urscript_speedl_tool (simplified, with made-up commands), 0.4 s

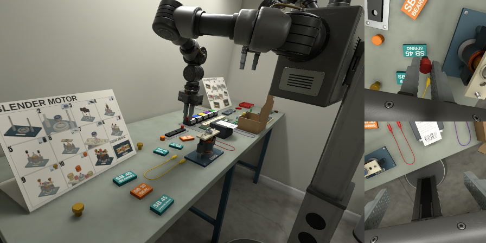R 343 31 1052, 0 100 0, 73 0 69, 110. L 60 289 919, 0 100 1, 81 1 -59, 17. Base. Camera 447, 4 32 95, 99 -11 0

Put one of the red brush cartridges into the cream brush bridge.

right: speedl(in_tool([0.000, 0.000, 0.000, 0.00, 0.00, 0.00]), a=5)
right: rq_move(0)
left: speedl(in_tool([-0.059, 0.216, -0.046, 0.00, 0.01, -0.02]), a=5)
left: rq_move(255)
set_base([0.000, 0.000, 0.000])
